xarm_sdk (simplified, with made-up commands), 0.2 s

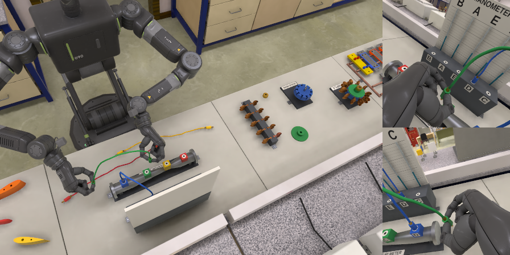R 610 -184 120, 31 70 -64, 91 -41 0, 2, tips 14 34 106, 19 58 108, 6 45 62, -10 43 55, -22 42 50. L 630 24 129, 62 -59 -51, -69 -72 0, 2, tips 18 -35 106, 18 -59 107, 6 -45 62, -10 -43 55, -22 -42 51. Base. Camera 1047 -113 1120, -41 31 -86, 50 86 7
right.set_servo_cartesian([609.8, -183.8, 120.5, 179.6, -50.3, 66.4])
right.set_gripper_position(20)
right.move_thumb(14.5, 34.4, 105.8)
right.move_index(18.8, 58.1, 108.2)
right.move_middle(6.4, 45.3, 62.5)
right.move_ring(-9.7, 42.7, 55.4)
right.move_little(-22.0, 41.9, 50.5)
left.set_servo_cartesian([630.4, 24.3, 129.0, 179.6, -59.4, -43.3])
left.set_gripper_position(18)
left.move_thumb(17.8, -34.6, 106.0)
left.move_index(18.3, -58.6, 107.4)
left.move_middle(6.3, -44.7, 62.4)
left.move_ring(-9.8, -43.4, 55.5)
left.move_little(-22.2, -42.2, 50.7)
base.move(0.0, 0.0, 0.0)

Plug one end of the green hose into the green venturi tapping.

right.set_servo_cartesian([619.7, -186.4, 115.0, 179.6, -50.2, 66.4])
right.set_gripper_position(0)
right.move_thumb(15.3, 41.5, 102.2)
right.move_index(19.6, 49.5, 103.8)
right.move_middle(6.5, 44.5, 63.0)
right.move_ring(-10.1, 42.4, 55.1)
right.move_little(-21.6, 41.9, 50.4)
left.set_servo_cartesian([641.0, 4.6, 121.7, 179.7, -59.4, -43.3])
left.set_gripper_position(4)
left.move_thumb(18.7, -41.6, 102.5)
left.move_index(18.9, -53.4, 105.1)
left.move_middle(6.3, -44.6, 62.1)
left.move_ring(-9.9, -43.7, 55.3)
left.move_little(-21.9, -42.2, 50.7)
